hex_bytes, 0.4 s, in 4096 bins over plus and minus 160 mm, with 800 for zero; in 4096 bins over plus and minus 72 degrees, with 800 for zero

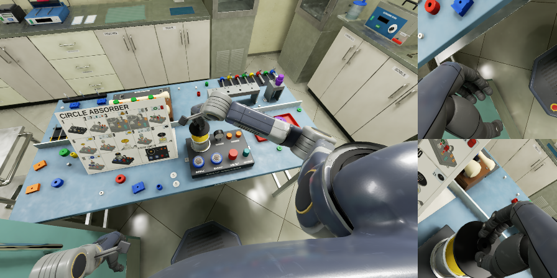R -40 543 429, 0 100 0, -46 0 89, 19, tips 15 30 124, 24 64 125, 6 64 125, -10 43 56, -22 42 51. L -279 645 -31, 15 88 -44, 28 -47 -84, 40, tips 15 -19 124, 21 -74 125, 4 -74 126, -12 -75 122, -27 -77 109. Base. Head -18 56. Camera 738, 0 83 55, 100 0 0

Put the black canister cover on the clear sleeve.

8017FB8327F7803801F5980080080080080080080080080080080080080080080080080080080080080094A800800800800800800800800800800800800800800800800800800800800
